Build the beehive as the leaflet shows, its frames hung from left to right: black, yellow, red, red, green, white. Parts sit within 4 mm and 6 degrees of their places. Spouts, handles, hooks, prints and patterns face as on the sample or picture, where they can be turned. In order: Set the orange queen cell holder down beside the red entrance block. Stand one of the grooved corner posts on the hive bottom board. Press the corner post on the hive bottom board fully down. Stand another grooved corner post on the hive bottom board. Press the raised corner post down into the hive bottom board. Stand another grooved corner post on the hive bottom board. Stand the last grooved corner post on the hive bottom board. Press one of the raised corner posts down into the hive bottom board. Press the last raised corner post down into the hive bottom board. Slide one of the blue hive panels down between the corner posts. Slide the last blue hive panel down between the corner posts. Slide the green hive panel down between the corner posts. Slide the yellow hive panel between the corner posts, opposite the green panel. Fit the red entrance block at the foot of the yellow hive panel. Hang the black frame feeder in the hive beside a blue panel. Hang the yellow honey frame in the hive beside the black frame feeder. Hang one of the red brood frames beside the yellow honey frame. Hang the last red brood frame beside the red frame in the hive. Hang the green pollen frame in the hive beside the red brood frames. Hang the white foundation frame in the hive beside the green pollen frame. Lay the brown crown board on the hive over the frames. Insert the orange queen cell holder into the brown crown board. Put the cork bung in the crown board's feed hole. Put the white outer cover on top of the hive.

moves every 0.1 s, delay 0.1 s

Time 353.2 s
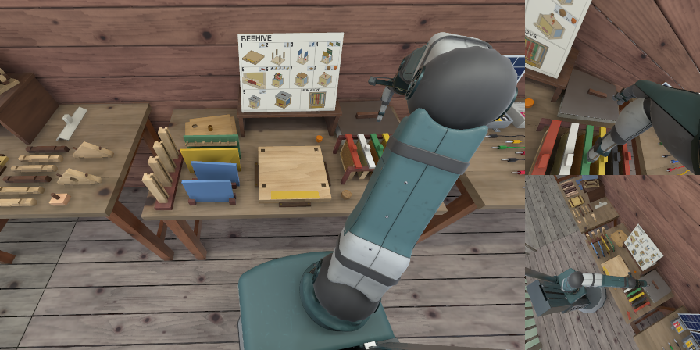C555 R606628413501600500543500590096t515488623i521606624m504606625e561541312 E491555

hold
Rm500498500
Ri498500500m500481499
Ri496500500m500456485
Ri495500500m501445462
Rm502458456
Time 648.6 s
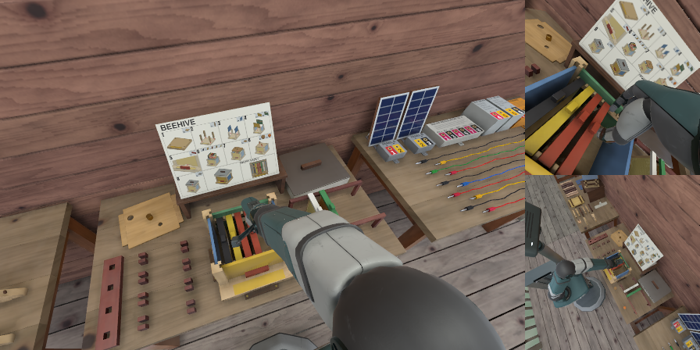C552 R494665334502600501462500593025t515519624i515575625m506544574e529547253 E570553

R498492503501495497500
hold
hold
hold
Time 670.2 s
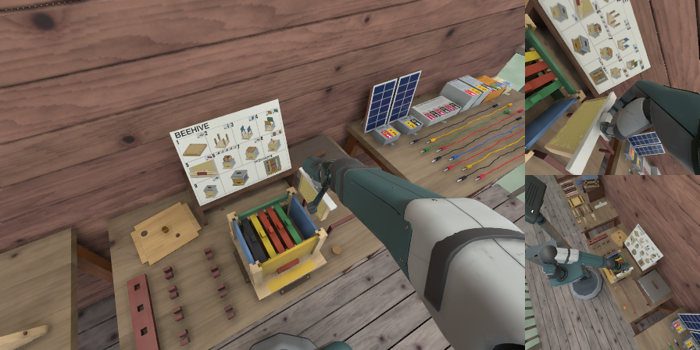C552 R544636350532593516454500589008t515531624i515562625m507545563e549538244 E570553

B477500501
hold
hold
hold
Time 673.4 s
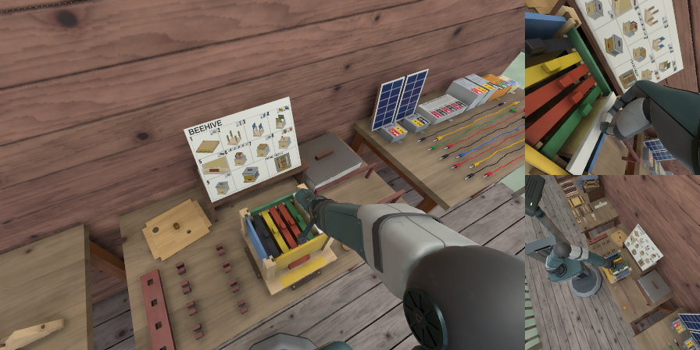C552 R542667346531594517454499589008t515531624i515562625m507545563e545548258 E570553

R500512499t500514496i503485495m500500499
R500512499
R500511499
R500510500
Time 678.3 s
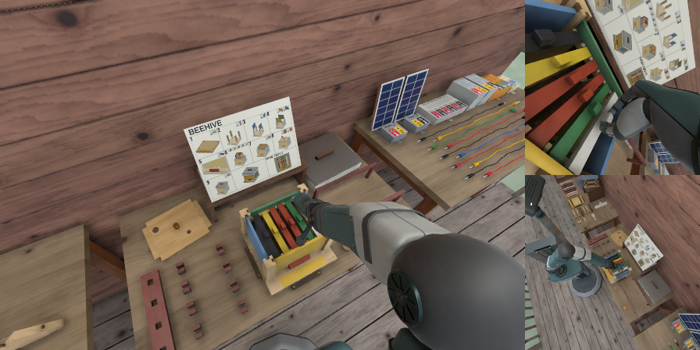C552 R541674346532594515453502588008t516530624i515562625m507545562e544552262 E570553

R501498499502497497500
R501499499
R500500499500499499500
R500502500
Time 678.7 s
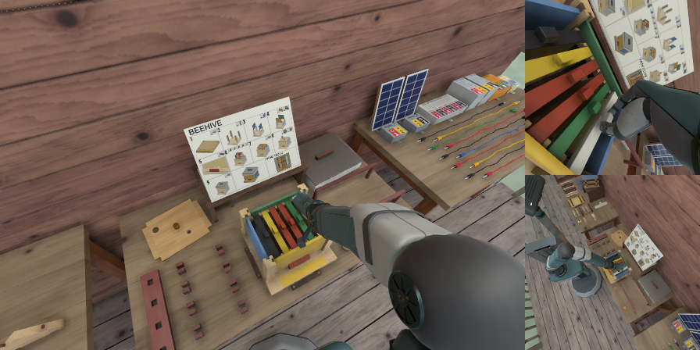C552 R542673346533593518450501587008t516530624i515562625m507545562e544551261 E570553

R500504500
R500505499
R500504499
R500503500
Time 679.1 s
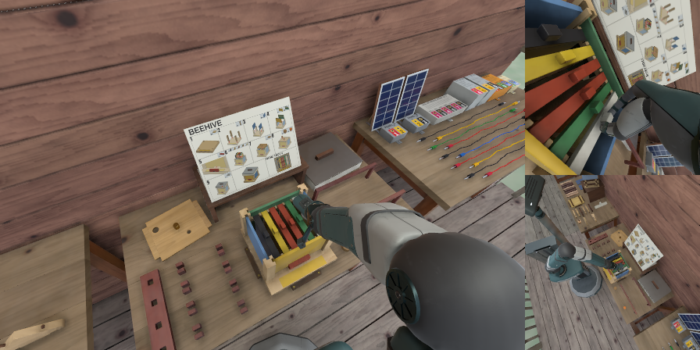C552 R542675346534593517450502587008t516530624i515562625m507545562e544552262 E570553

R500502500
R500501500
hold
hold
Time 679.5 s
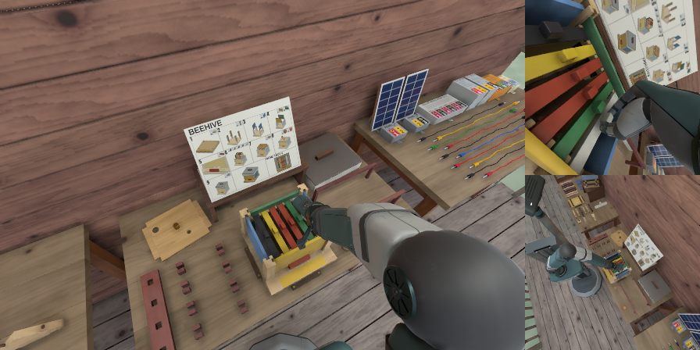C552 R542676346534593517450502587008t516530624i515562625m507545562e544553263 E570553

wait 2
Rt500508498i501493498
Rt501500500i500499500
Rt500498500i500502500
Rt500496500i500504500
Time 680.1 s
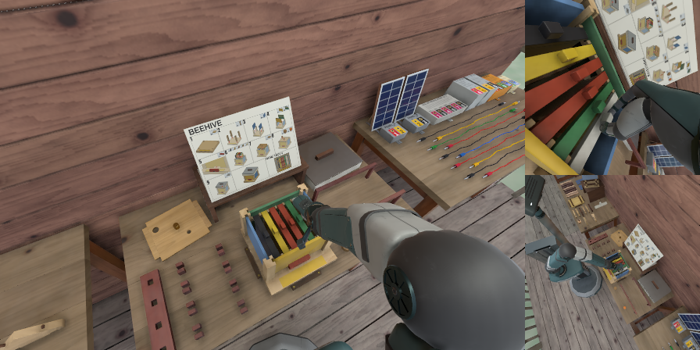C552 R542676346534593517450502587009t516530624i515563625m507545562e544553263 E570553

Rt499491500i500510500m500500502
Rm500498507
Rm500498508
Rt500498500m499499507
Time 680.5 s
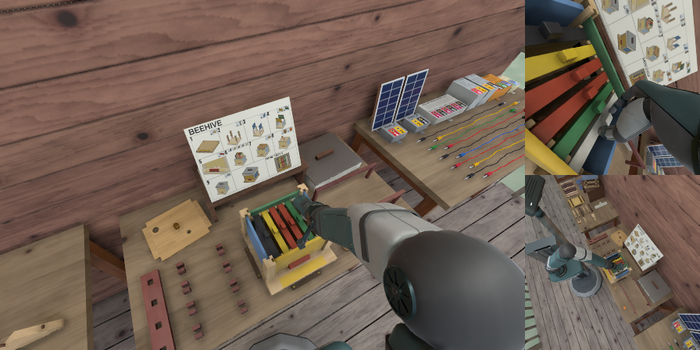C552 R542676346534593517450502587021t515522625i515571625m507544565e544553263 E570553

Rm499500505
Rm500500504
hold
hold
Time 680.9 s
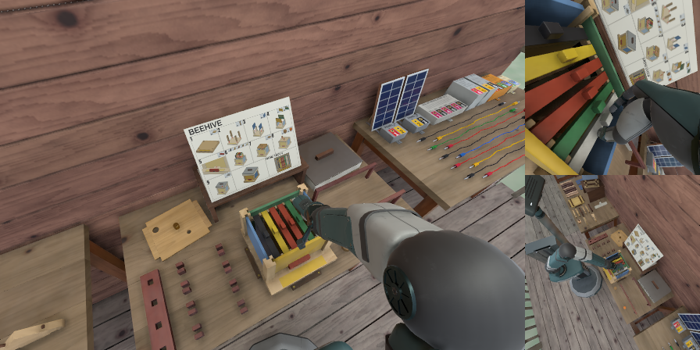C552 R542676346534593517450502587023t515520624i515573625m506543573e544553263 E570553

R500497500
R500490500
R500486499
R500485499
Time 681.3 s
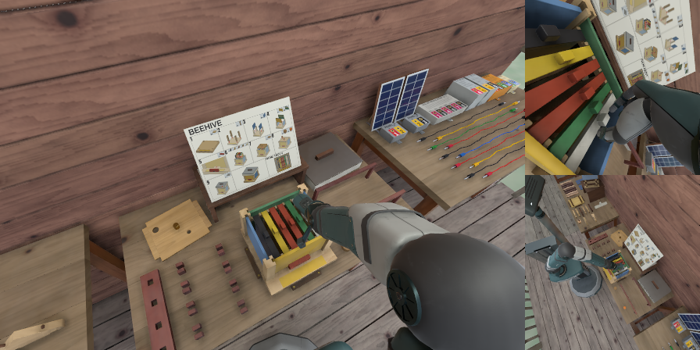C552 R542673346534593518450502587023t515520624i515573625m507543574e544552262 E570553

R500489500
R500495500
hold
hold
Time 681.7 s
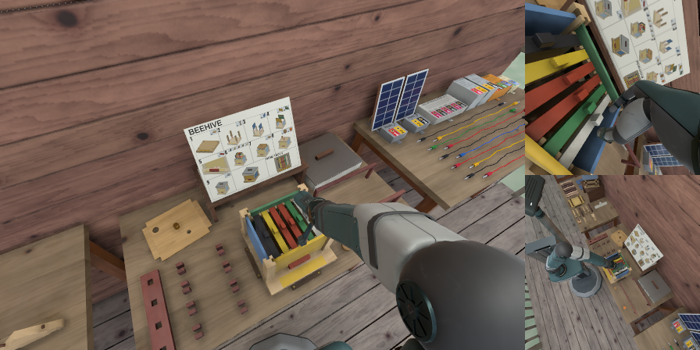C552 R542670346534593517450502587023t515520624i515573625m507543574e544549259 E570553

Rt500499500i500502500m499500501
Rt500493501i501510501m499501511
Rt500481501i502521501m498511532
Rt500473500i504525500m498540547
Rt500476498i505519499m498560538
Rt500485497i504512497m500552518
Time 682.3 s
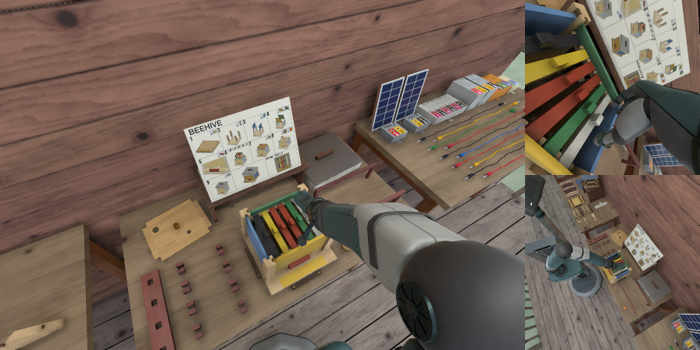C552 R542670346534593517450502587056t515503626i517594627m505554608e544549259 E570553

Rm500525501
Rt500497499m500510499
hold
hold
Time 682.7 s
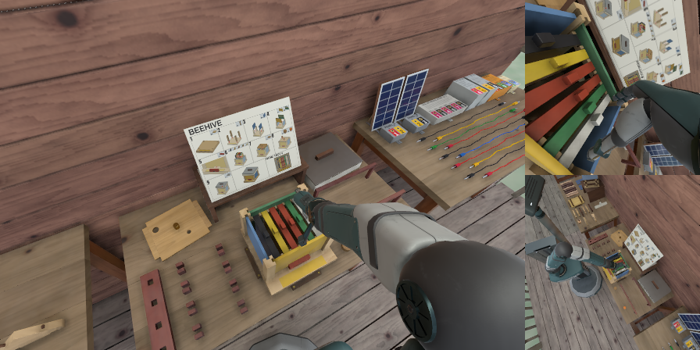C552 R542670346534593517450502587096t515488623i521605624m504604625e544549259 E570553

hold
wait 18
R498496502500502502500t500515502i500485502m500490500
R495493505499504504500t500517502i500483502m500488500
R492489508498507507500t500515501i500485501m500488500
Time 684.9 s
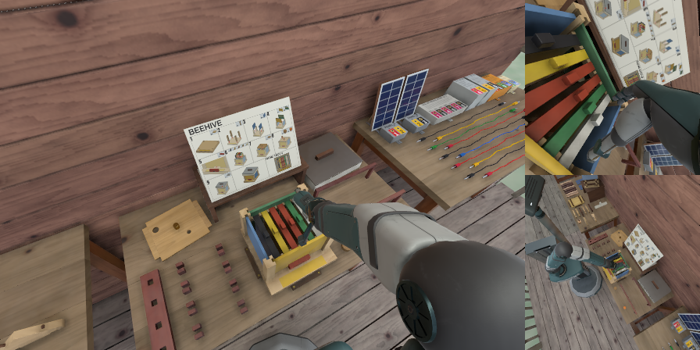C552 R541669346533593517451501587096t515490624i521602625m504605625e544549259 E570553

R490485511498510509500t500510500i500489500m500488500
R488482513497512511500t500510500i500490500m500488500
R486481514497513512500t500511500i500489500m500488500
R485481514497513512500t500510500i500495500m500488500
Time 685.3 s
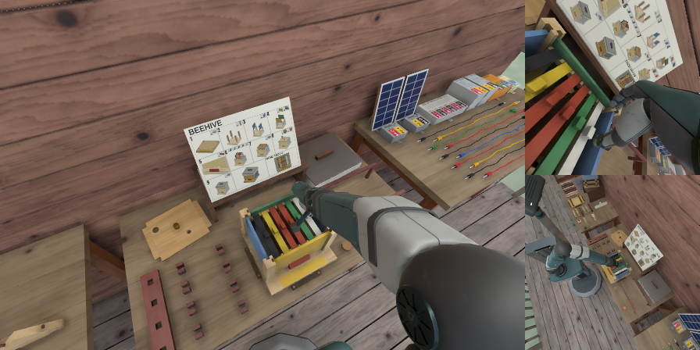C552 R537664350523597510463499593062t515508625i521583626m504588625e544548258 E570553

R485481514497513512500t500502500i500495500m500495500
R487482512497512511500t500502500m500495500
R489485510497510509500t500500499i500498500m500499500
R492489508498508506500t500506499i500496499m500497499
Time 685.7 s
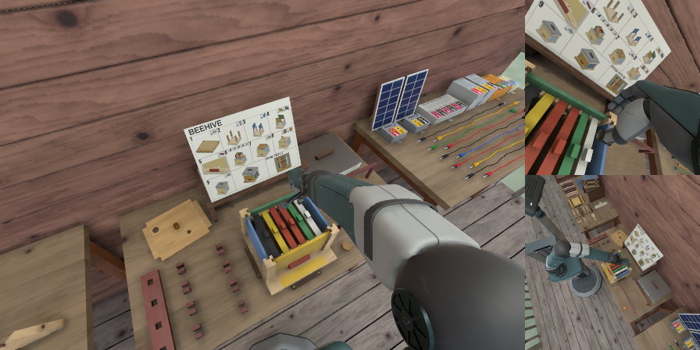C552 R531656355507600502481499598047t515516625i521576626m504578626e542548258 E570553

R495493505499505504500t500502500i500498500
R497497502500503502500t500507499i500495499m500497499
R499499500500501501500t500499500i500502500m500500501
hold
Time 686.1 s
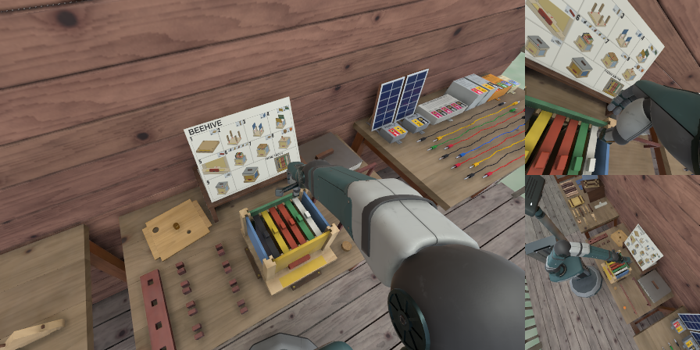C552 R528653358501600500489500599039t515520624i521573625m504575625e542548258 E570553

R500500500
B499500501
B493500506
B481500517
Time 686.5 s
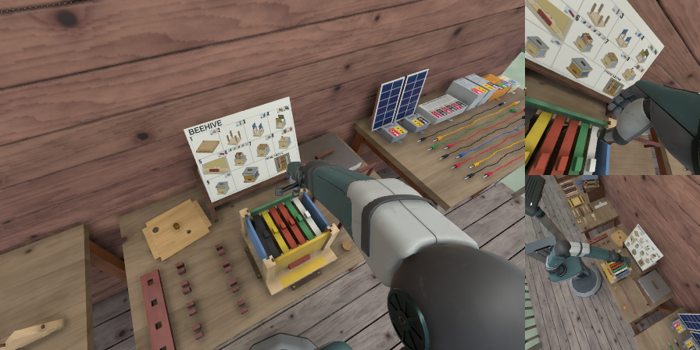C552 R528653358500600500489500599042t515519624i521575625m504576626e542549258 E570553

B466499529
R496499499 B453498540
B443498547
B438497551
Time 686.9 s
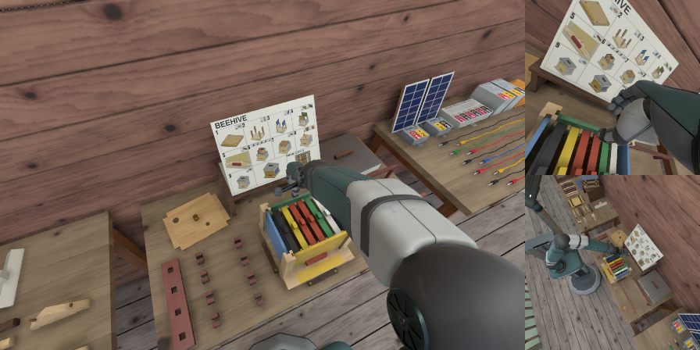C552 R527653357500600500489500599042t515519624i521575625m504576626e541549258 E570553

B436497553
R499499499 B439497551
B444498546
B452498540
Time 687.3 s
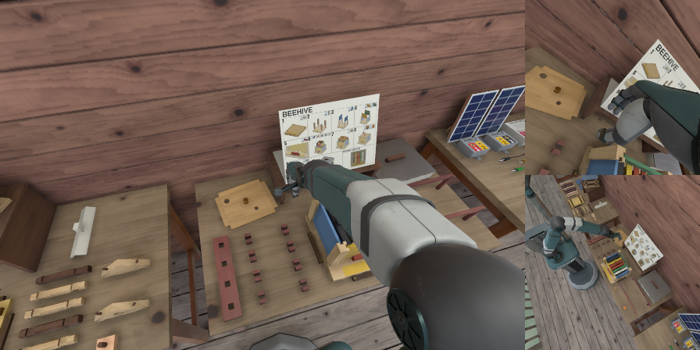C552 R528653358501600500489500599042t515519624i521575625m504576626e542548258 E570553

R502500500 B464499530
B478499518
R504500500
hold
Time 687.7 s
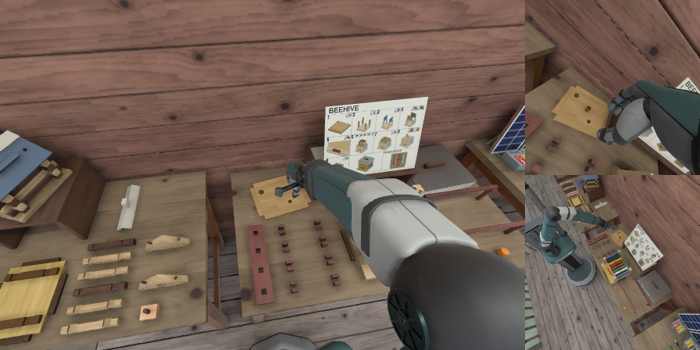C552 R528653358501600500489500599042t515518624i521575625m504576626e543548258 E570553

R501500500
hold
R498500500
hold
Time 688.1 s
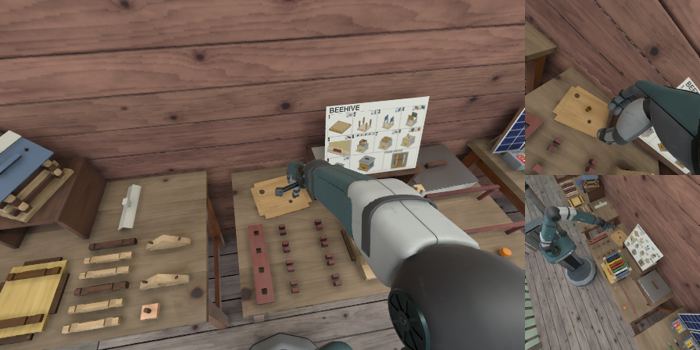C552 R528653357500600500489500599042t515518624i521575625m504576626e542548258 E570553

hold
hold
R499510506
R499521513
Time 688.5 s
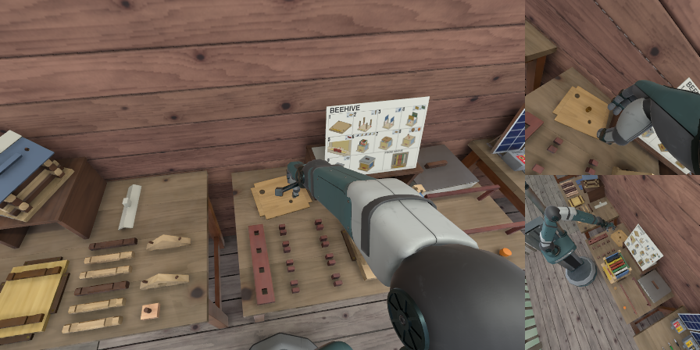C552 R528653358500600500489500599042t515518624i521575625m504576626e542549258 E570553

R497534521
R496543526
R496548529
R497549530
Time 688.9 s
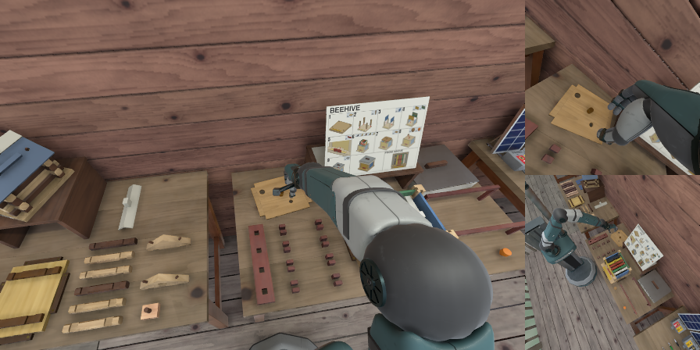C552 R527665365500600499489501599042t515518624i521575625m504576626e541559268 E570553

R496549530
R496549530
R496549530
R496548529
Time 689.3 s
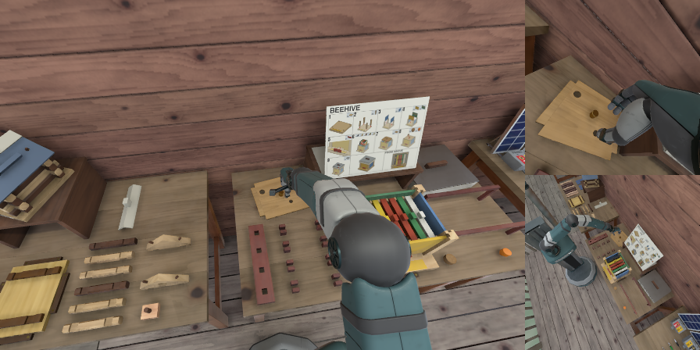C552 R525686378500600499489501599042t515518624i521575625m504576626e539579281 E570553

R497544525
R498538520
R499529512
R499522505
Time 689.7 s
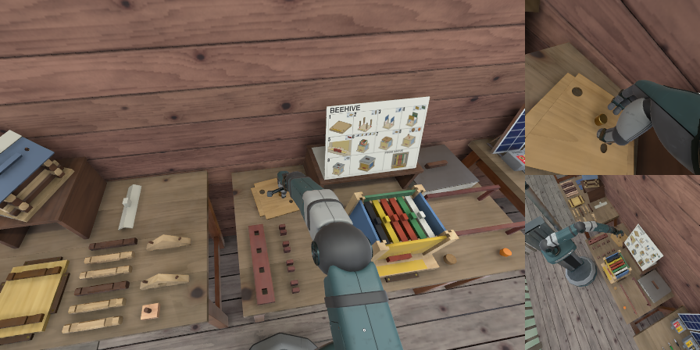C552 R524704388500600499489501599042t515518624i521575625m504576626e538602288 E570553

R500512501
hold
hold
hold
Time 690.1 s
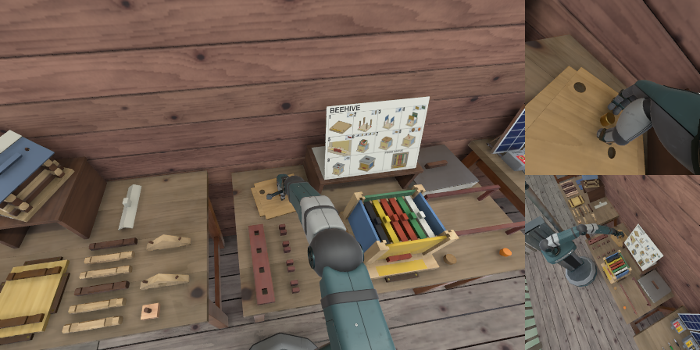C552 R523710390500600500489500599042t515518624i521575625m504576626e538609289 E570553

Rt500505500i500496500m500494499
R499499500
Ri500496500m500494500
R500499500t500504500i500496500m500495500
Ri500496500m500495500
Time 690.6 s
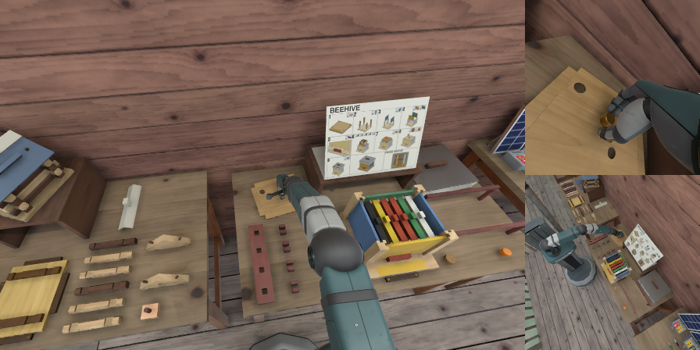C552 R523710390500600500489500599033t515523624i521571625m504570625e538609289 E570553

Rt500503500i500496500m500495500
Rt500504500i500496500m500495500
Ri500496500m500495500
Rt500504500i500496500m500495500
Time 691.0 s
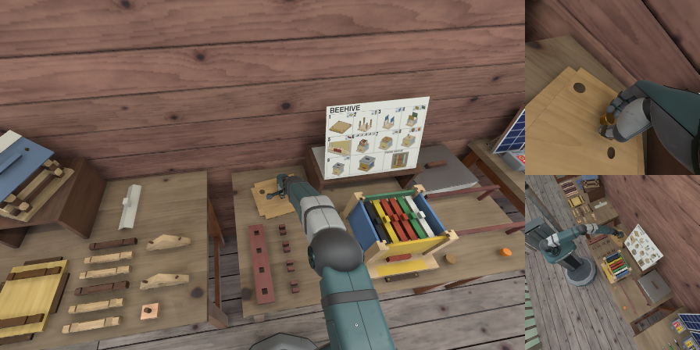C552 R523710390500600500489500599024t515526624i521567625m504564625e538609288 E570553

Rt500504500i500496500m500495500
Rt500504500i500496500m500495500
Rt499500500i500499500m500499500
Rt500510497i500494498m500497498
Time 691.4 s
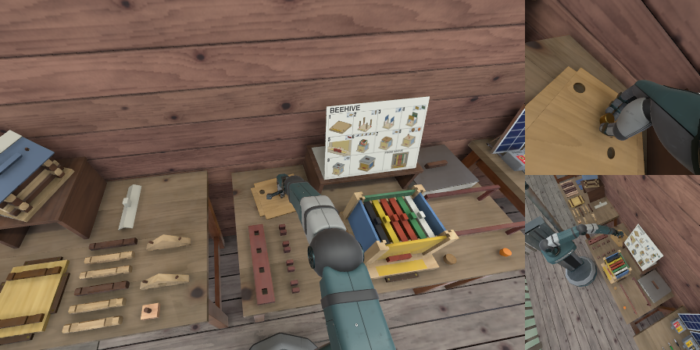C552 R523710390500600500489500599016t516529625i521562626m504559626e538609288 E570553

Rt502523492i499487495m501493496
Rt504533486i499480492m501489495
hold
Ri499479491m500489495
Rt505531487
hold
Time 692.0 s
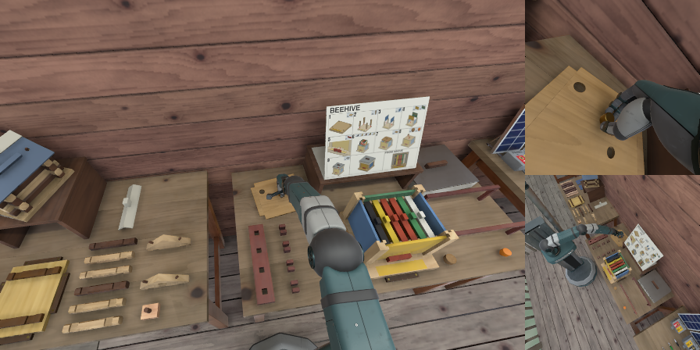C552 R523710390500600500489500599013t516532624i521561625m504558625e538609288 E570553

hold
Rt504531486
Rt503531486m501492496
Rt502531486
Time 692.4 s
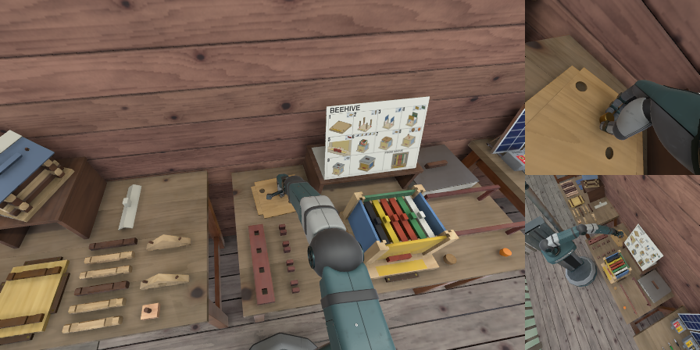C552 R523710390500600500489500599012t517532624i520562625m503556625e538609288 E570553

hold
hold
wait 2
R499490499
R499480498500499500500
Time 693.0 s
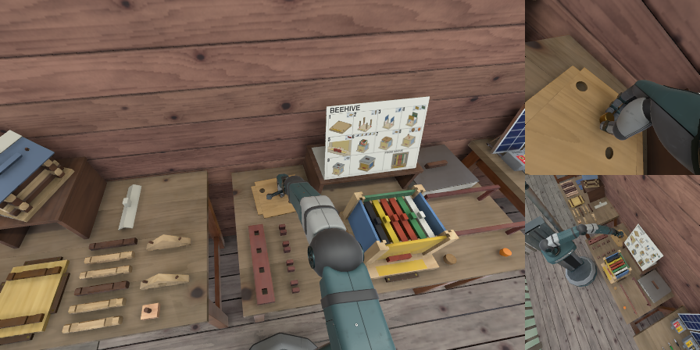C552 R523710390500600500489500599012t516532624i520562625m503556625e538609288 E570553

R499470489
R500466478
R502465466
R505468458
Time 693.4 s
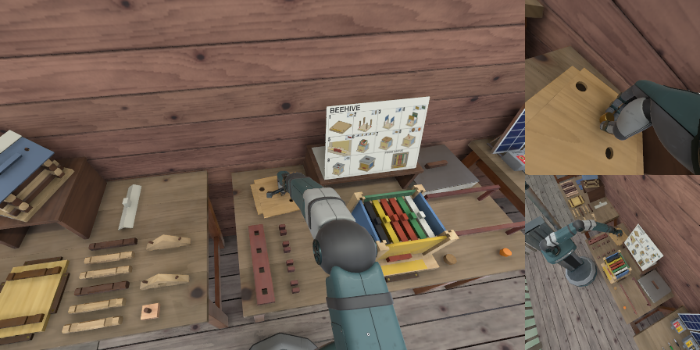C552 R523698384500600501488500599012t516532624i520562625m503556625e538595286 E570553

R506470454
R507470454
R507470454
R507470454499501500500
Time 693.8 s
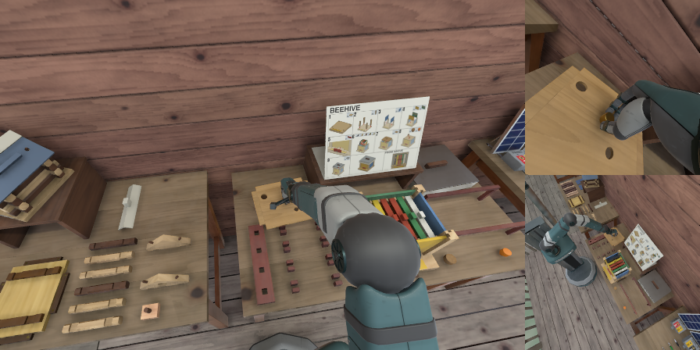C552 R526685365500600501488499599012t516532624i520562625m503556625e539572277 E570553

R507470454
R507470454
R507470454
R506471454
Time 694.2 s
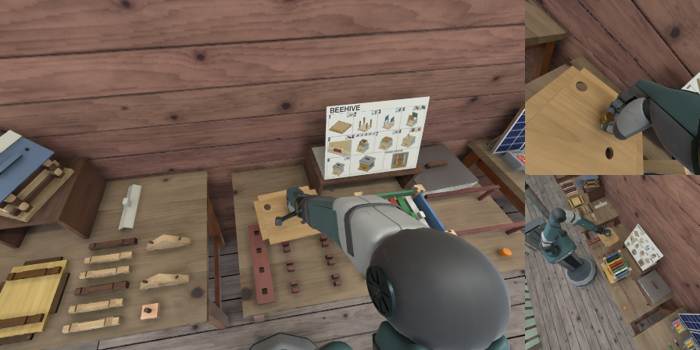C552 R529673346500600501489499599012t516532624i520562625m503556625e541554264 E570553

R504471456
R503473458
R502479467
R501486477
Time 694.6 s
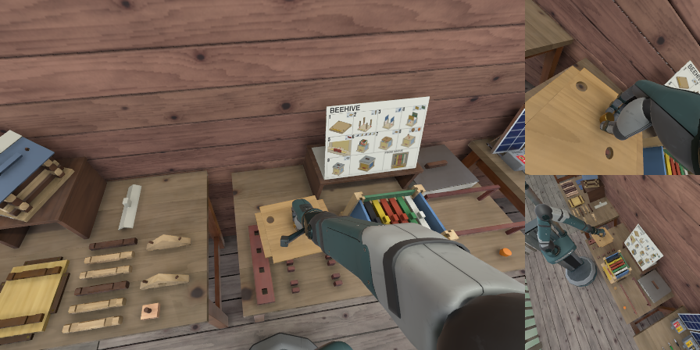C552 R531662329500600501489499599012t516532624i520562625m503556625e543541248 E570553

R500492489
hold
hold
R500500500
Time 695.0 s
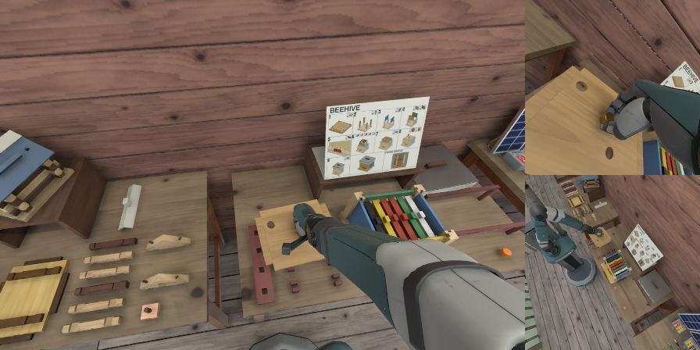C552 R531659324500600500489500599012t516532624i520562625m503556625e543538241 E570553

B501500500
B506500498
B515500496
B527500496
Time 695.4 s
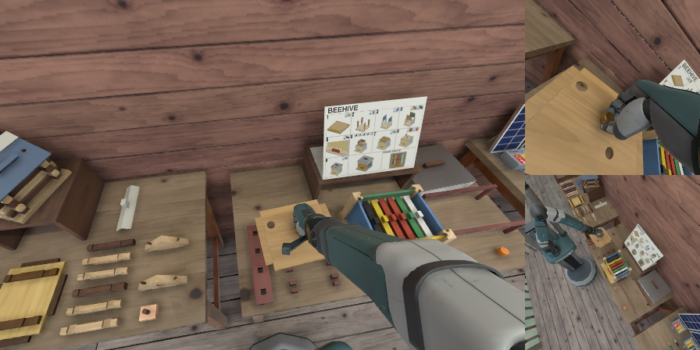C552 R531659324501600500489500599012t516532624i520562625m503556625e543538241 E570553

B538500498
B548500496
B556501493
B562501491
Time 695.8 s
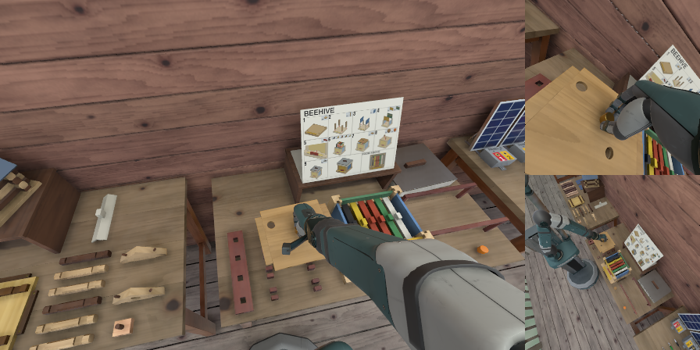C552 R531659324500600500489500599012t516532624i520562625m503556625e541538240 E570553

B567501488
B569500484
B569500484
B567500484
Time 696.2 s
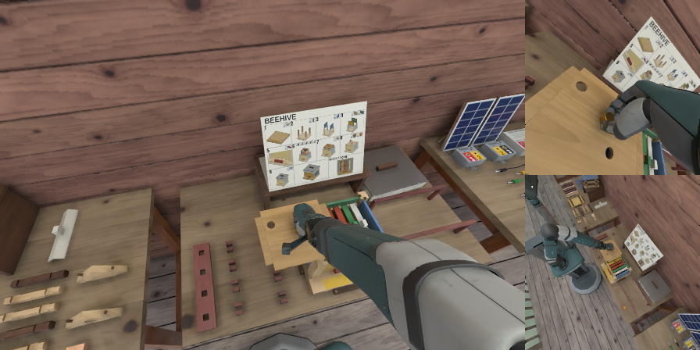C552 R531659324500600500489500599012t516532624i520562625m503556625e540538240 E570553

B563501485
B558501484
B551501485
B541501486
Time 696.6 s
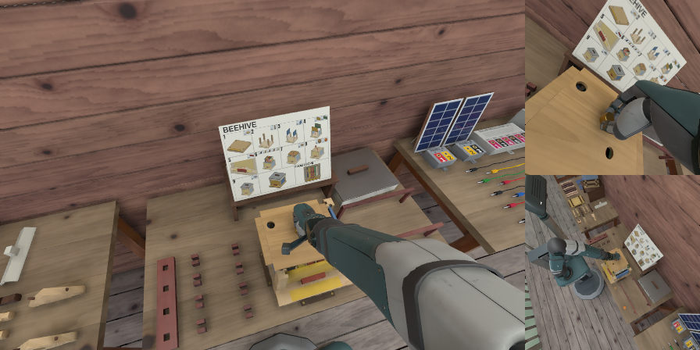C552 R530659324500600500489500599012t516532624i520562625m503556625e540538240 E570553

B531501489
B519501492
B508501495
hold
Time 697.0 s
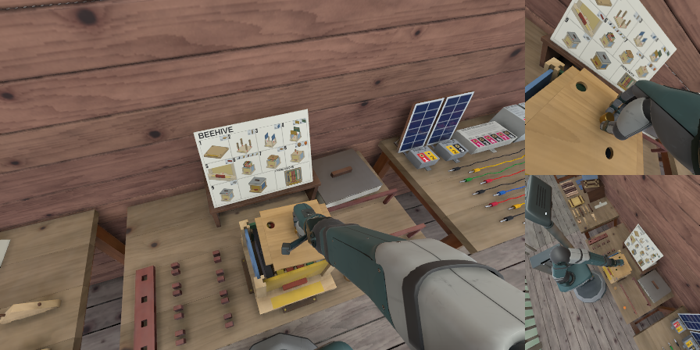C552 R530659324500600500489500599012t516532624i520562625m503556625e542538241 E570553

hold
hold
hold
hold
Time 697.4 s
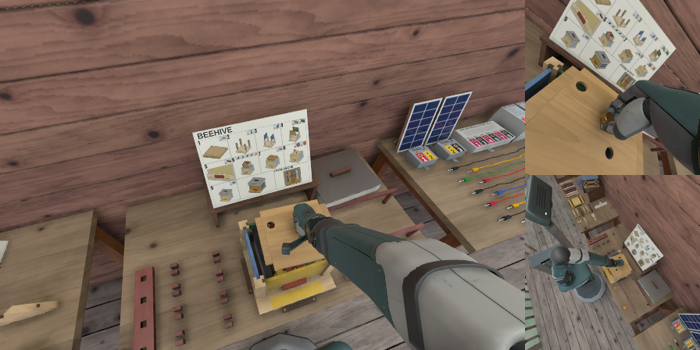C552 R531659324500600500489500599012t516532624i520562625m503556625e543538241 E570553

hold
R495494497500499500500 B500500500
R490491494501498500500
R482497490501496500500
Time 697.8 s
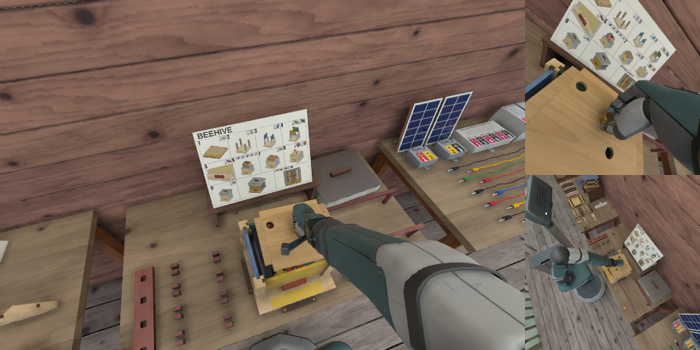C552 R529658324500600500488500599012t516532624i520562625m503556625e543537240 E570553

R478508488501495500500
R483515492500496500500
R493516496
R498510499
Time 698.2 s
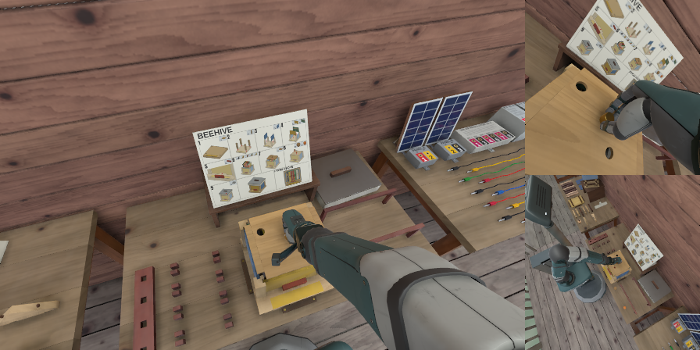C552 R523661320500600501482499598012t516532624i520562625m503556625e541537240 E570553

hold
hold
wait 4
R500501500501500500500
R500503500
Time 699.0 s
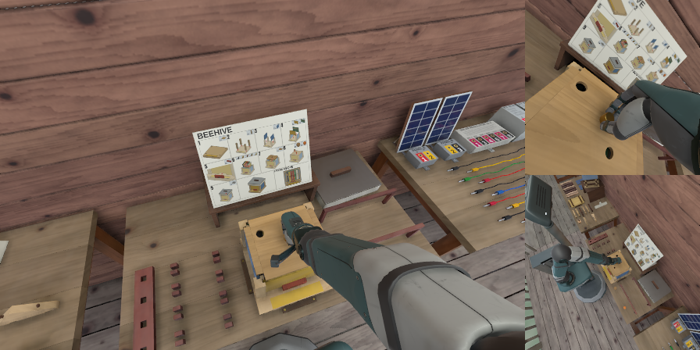C552 R522663320500600501482499598012t516532624i520562625m503556625e540538242 E570553

R500504500
R500503500
R500503500
R500504499
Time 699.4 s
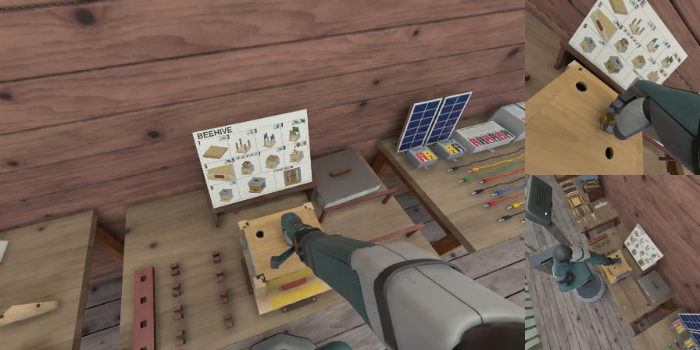C552 R522664320500600502482498598012t516532624i520562625m503556625e540539243 E570553

R500505499
R500505500
R500505500
R500504500
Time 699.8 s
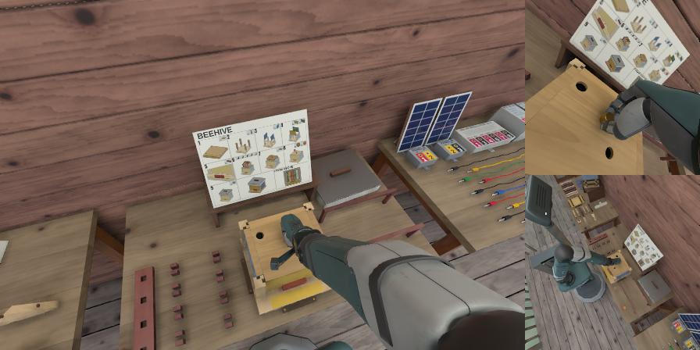C552 R522667320500600502482498598012t516532624i520562625m503556625e540540245 E570553

hold
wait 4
R500501500t502516495i500489496m501496498
Rt500499500i500499500m500499500
Rt500498500i500502500m500502500
